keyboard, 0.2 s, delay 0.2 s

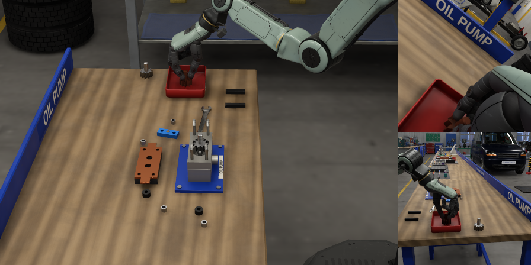R -56 995 1824, 0 100 0, -100 0 4, 6, tips 20 43 149, 31 68 150, 8 69 151, -13 52 68. Base. Camera 1859, -1 56 83, 100 2 0

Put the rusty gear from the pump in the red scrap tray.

> z15 thumb -1 -2 -1 index -1 3 -1 middle 0 3 -1 ring 0 -3 7
